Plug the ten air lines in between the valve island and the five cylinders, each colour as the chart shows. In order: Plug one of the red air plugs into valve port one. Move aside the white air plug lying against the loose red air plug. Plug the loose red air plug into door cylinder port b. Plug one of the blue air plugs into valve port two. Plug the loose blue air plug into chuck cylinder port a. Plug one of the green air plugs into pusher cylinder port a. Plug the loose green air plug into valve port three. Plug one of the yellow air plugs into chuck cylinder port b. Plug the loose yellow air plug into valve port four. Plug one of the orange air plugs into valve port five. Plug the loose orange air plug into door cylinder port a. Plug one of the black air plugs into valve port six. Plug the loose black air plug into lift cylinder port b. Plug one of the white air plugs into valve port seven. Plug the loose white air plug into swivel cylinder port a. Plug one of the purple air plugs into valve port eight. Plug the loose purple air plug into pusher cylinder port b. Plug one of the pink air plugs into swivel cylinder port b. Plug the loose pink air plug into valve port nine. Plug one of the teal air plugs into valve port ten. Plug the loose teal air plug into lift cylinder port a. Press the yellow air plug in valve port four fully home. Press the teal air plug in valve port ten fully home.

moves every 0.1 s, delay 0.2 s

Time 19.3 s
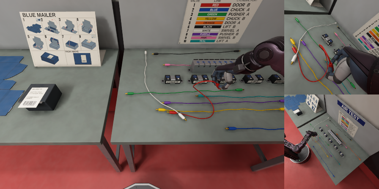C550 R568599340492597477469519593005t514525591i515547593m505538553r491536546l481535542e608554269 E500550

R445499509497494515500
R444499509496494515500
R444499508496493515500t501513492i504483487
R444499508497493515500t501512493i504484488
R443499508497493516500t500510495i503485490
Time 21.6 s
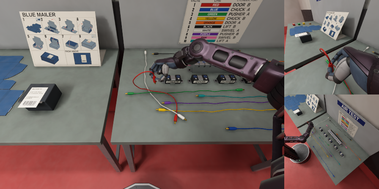C550 R511598349452577459441506581005t514525591i515547593m505538553r491536546l481535542e586558295 E500550

B509488500
B516479500
R502501502500500501500 B522471500
B527464501
R500500500 B532458501
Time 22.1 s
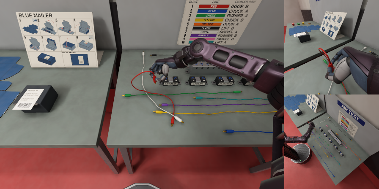C550 R511598349452577459441506581005t514525591i515547593m505538553r491536546l481535542e587558296 E500550

B536452501
B539448500
B541446500
B542445501
B542445501
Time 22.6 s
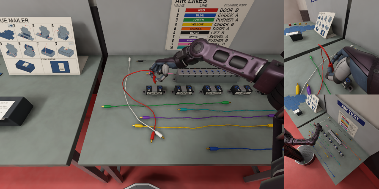C550 R511598349451577459441506581005t514525591i515547593m505538553r491536546l481535542e586559295 E500550

B541446501
B539449500
B536453500
B531459500
B527465501
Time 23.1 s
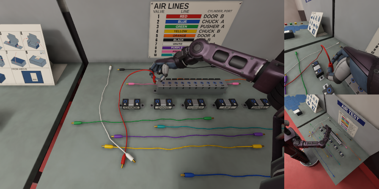C550 R510598349451577459441506581005t514525591i515547593m505538553r491536546l481535542e585558295 E500550

B521472501
B515480500
B508489500
hold
hold
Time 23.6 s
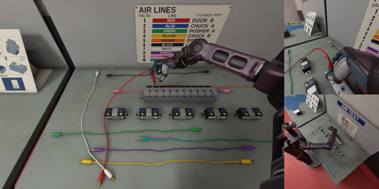C550 R510598348451577459441506580005t514525591i515547593m505538553r491536546l481535542e585558295 E500550

hold
hold
hold
hold
Rt499505497
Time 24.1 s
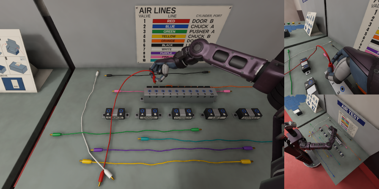C550 R511598349451577459441506581005t514525591i515547593m505538553r491536546l481535542e586559295 E500550

hold
hold
R499499499
R498504499500499501500
R497513500499498504500
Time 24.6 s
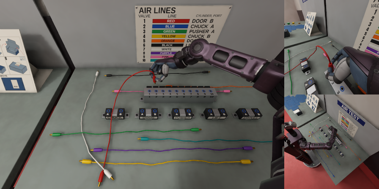C550 R511598349451577459441506581005t514525591i515547593m505538553r491536546l481535542e586558295 E500550

R495524502499497507500
R493531506498496509500
R491530507498496509500
R491519507t500507496i503487491
R493507505t499509495i503486489
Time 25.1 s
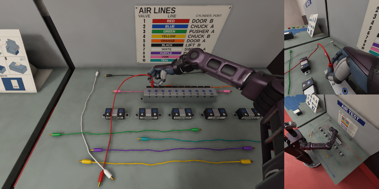C550 R508609351445570454436501577005t514525591i515547593m505538553r491536546l481535542e581570297 E500550

R496501502t500511494i504484488
Rt500506496i503488491
Rt500505497i502489492
hold
hold
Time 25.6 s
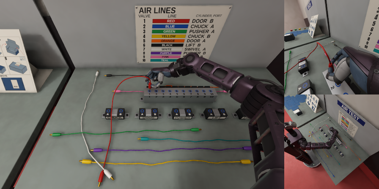C550 R507611352444569454436500577005t513525591i515547593m505538553r491536546l481535542e579572298 E500550

hold
hold
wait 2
R499501499497500499500
R499503499495500497500
R498504499495500497500
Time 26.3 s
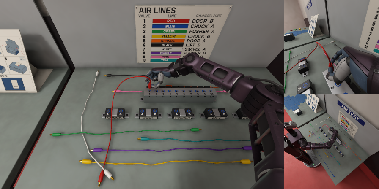C550 R507611352444569454436500577005t513525591i516547592m505538553r491536546l481535542e578572298 E500550

R499505499
R499505499
R499506499
R499505499t501505498
R499505499
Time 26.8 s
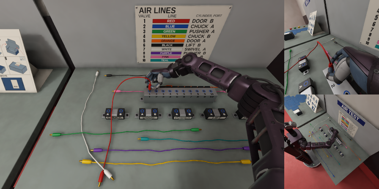C550 R507613352446568450436506577005t513525591i516547592m505538553r491536546l481535542e577573299 E500550

Rt502506497i502488492
Rt501508496i502487491
Rt502510495i503486490
Rt502512494i504484489
Rt502514493i504483487
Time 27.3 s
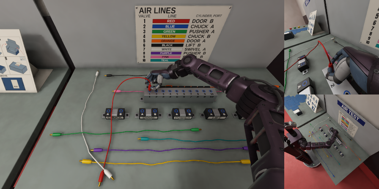C550 R507615352446568450436506577005t513525591i515547592m505538553r491536546l481535542e576573299 E500550

R501502498501500501500t502520489i505479482r500500501
R502503497505500503500t503520488i506478481
R503505497507500505500t503521488
R502508497507500505500
R502510498504500504500e503509495
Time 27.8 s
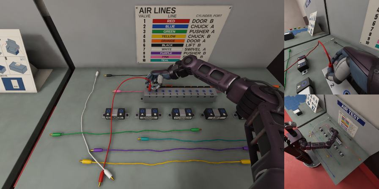C550 R507615352445568452436503577005t514525591i516546592m505538553r492536547l481535543e577574299 E500550

R502513499503500503500e501508497
R501515499
R501515499501500501500t501521486i505479483
hold
hold
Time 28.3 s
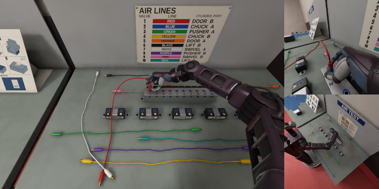C550 R507617353440568458436491577005t518525591i516547592m505538553r492536547l481535543e579578297 E500550

hold
R501505497498500498500
R500502497497500497500
R500499497495500496500
R500497497495500496500
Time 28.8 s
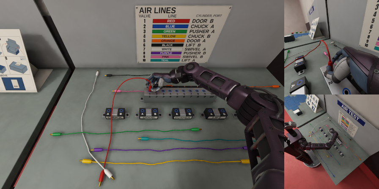C550 R507618353440568458436492577004t519526591i516547592m505538553r492536547l481535543e579578297 E500550

R500496497
hold
R500497497t500520487i506477481
R500498497500500499500
R500498498
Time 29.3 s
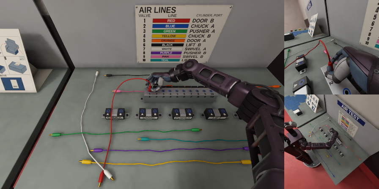C550 R507617352443568454436498577004t517526591i515548593m505538553r492536547l481535543e578576297 E500550

R500498498
Rt500511495i503487492
Rt501500500i500499500
Rt500498500i500502500
Rt501496500i500504500
Rt499491499i499511498m500499502r500500501l500500501
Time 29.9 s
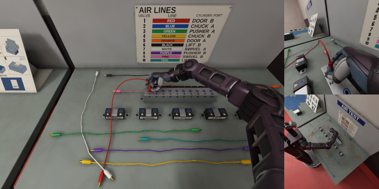C550 R507617352443568454436498577005t516526591i515548594m505538553r492536547l481535543e578575297 E500550

Rt498493500i498512497m500500505r500500503l501497503
Rt498498499i499507498m500500505r500499504l500499503
Rt499501500i500501500m500500505r500497504l501499505
R501496501t499502500m500499504r500498504
R504491503m500499504r500499504l501499503
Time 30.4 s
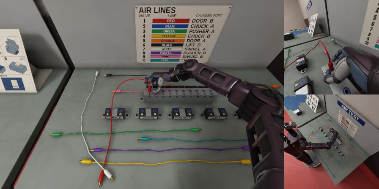C550 R507617352443568454436499577018t515518590i514561591m505538557r492535551l482534546e578575297 E500550

R508481506500501500500i500499500r500500502
R510470506500503498500r500500502l500500501
R507457503502506496500l500500501
R501446496504510493500e523457492
R496445491504511492500e521453491
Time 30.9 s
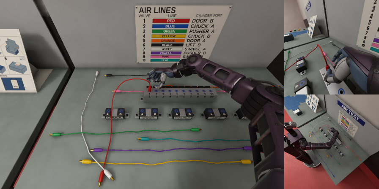C550 R511608354443569456438499579015t514520591i514559592m505537562r492533555l482533550e581569297 E500550

R495452490503510492500
R496467493502507495500
R498484497
hold
R499500500500500500500
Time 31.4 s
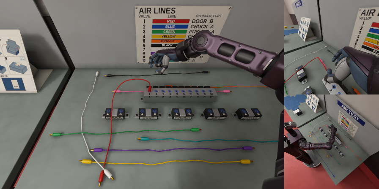C550 R510587352445578469451501587015t514520591i514559592m505537562r492533556l482533550e588552294 E500550

hold
hold
hold
hold
B498498505
B493494518
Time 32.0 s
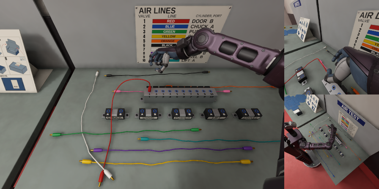C550 R510587352445578469451501587015t514520591i514559592m505537562r492533556l482533550e588552294 E500550

B486487536
B479481551
B476478560
B476477561
B479480555
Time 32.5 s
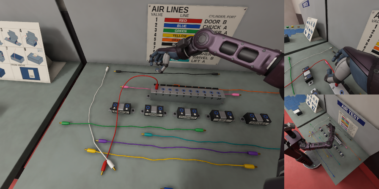C550 R510587352445578469451501587015t514520591i514559592m505537562r492533556l482533550e588552294 E500550

B484485541
B491492523
hold
hold
hold
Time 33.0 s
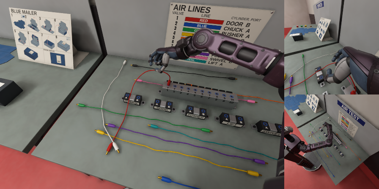C550 R510587353445578469451501587015t514520591i514559592m505537562r492533556l482533550e587553295 E500550

hold
hold
hold
hold
R498500498500499500500
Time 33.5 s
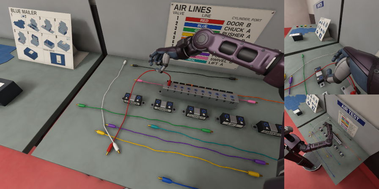C550 R510587352445578469451501587015t514520591i514559592m505537562r492533556l482533550e588552294 E500550

R497501495502496500500
R494502490503491499500
R491504485505486499500
R489505482506483499500
R489506481507481499500
R489505480506481499500
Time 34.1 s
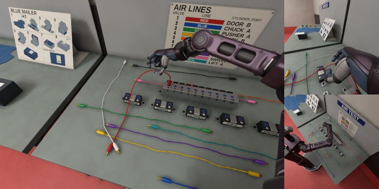C550 R508588348450580465440497580015t514520591i514559592m505537562r492533556l482533550e587555295 E500550

R488505480506481499500
R488506480506481499500
R488506480507480499500
R488506480507480499500e492504505
R488505480506481499500e491502506
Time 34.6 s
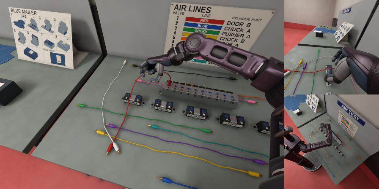C550 R503592339464584460418491556015t514520591i514559592m505537562r492533556l482533550e584560297 E500550

R489506480506481498500e491501506
R489506479506481498500
R489505479507481499500
R488506479506481499500
R488506479506481499500
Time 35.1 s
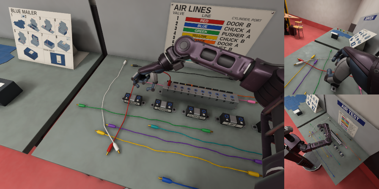C550 R499595329479590461404488524015t514520591i514559592m505537562r492533556l482533550e580561299 E500550

R488507480506481499500
R487508479507481499500
R487509478507481499500
R486510477506480499500e486499507
R485513476506481498500e483500508
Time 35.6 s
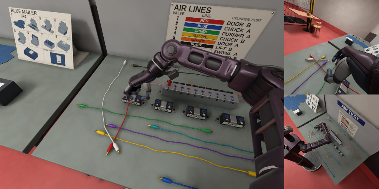C550 R494598321491593466401488494015t514520591i514559592m505537562r492533556l482533550e575563302 E500550

R483516475506481498500
R481520473506481499500
R479524472506481499500
R478529472505483499500
R477532472505485498500
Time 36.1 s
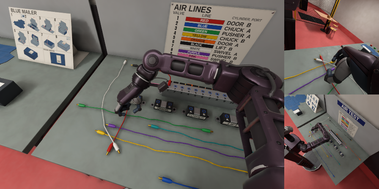C550 R486607308504597476409493458015t514520591i514559592m505537562r492533556l482533550e564566306 E500550

R477533473504486499500
R478531474504486499500e471514503
R482525479503489499500e476509502
R487517485503493499500
R493509493502497500500
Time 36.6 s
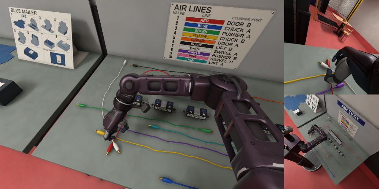C550 R476622295511598485423499436015t514520591i514559592m505537562r492534556l482533550e551573308 E500550

R497503497
hold
hold
hold
hold
hold
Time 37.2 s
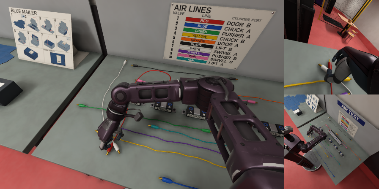C550 R474626293512598487426500433015t514520591i514559592m505537562r492534556l482533550e549574308 E500550

R501506498500498500500
R502513497500497500500
R502520495500497500500
R502522496500497500500
R502519496
R502514497
R501510498
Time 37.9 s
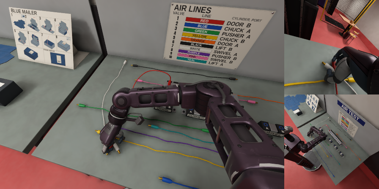C550 R475634292512598488429500429015t514520591i514559592m505537562r492533556l482533550e548579307 E500550

R500506499
R499503500
Rm500500501
hold
Rt501505500i501495500
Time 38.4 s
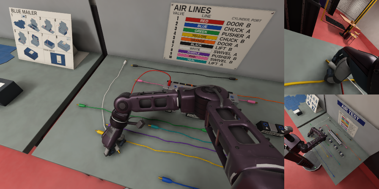C550 R475637291512599488429500429015t514520591i514559592m505536562r492534556l482533550e548581306 E500550

hold
Rt500504500i500495500
Rt500502500i501495500
Ri501495500
Rt500497500i501495500
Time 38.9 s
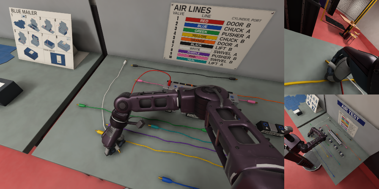C550 R475637291511599488429499429008t515525591i515554592m505536562r492534556l482533550e548581306 E500550

Ri500495500
Rt500502499i500497498
Rt501510496i501493495m500500498r500500498l500500498
Rt501515493i502489492m500500497
Rt501514493i502489493r500500497l501500498
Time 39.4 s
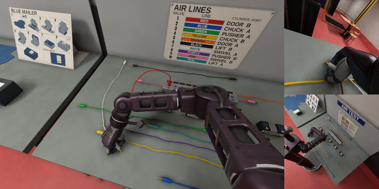C550 R475637291511599488429499429007t515523591i515548592m505536562r492534556l482533550e548581306 E500550

Rt501514494i502488493m500500497l501500498
Rr500500498
Rm500500497r500500498l500500498
Rr500500498l500500498
hold
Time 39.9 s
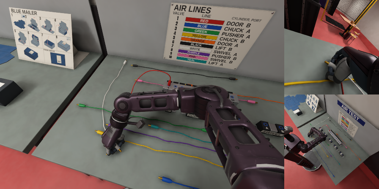C550 R475637291511599488429499429003t514527590i516547591m505537559r492533552l483533547e548581306 E500550

Rm500500497r500500498l500500498
hold
hold
Rt502513493m501500498r500501498l500501499
hold
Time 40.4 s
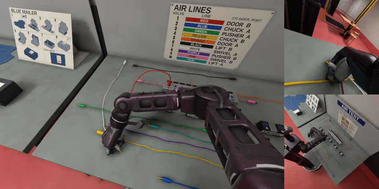C550 R475637291512599488429500429003t514527590i516547591m505537555r492533549l482533544e548581306 E500550

hold
hold
hold
Rt502513494m500501499r500501499l500501499
hold
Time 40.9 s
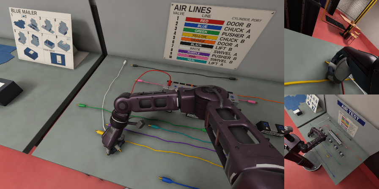C550 R475637291512599488429500429003t514527589i516547591m506537553r492534548l482534543e548581306 E500550

hold
hold
Rr499501500
hold
R500499499
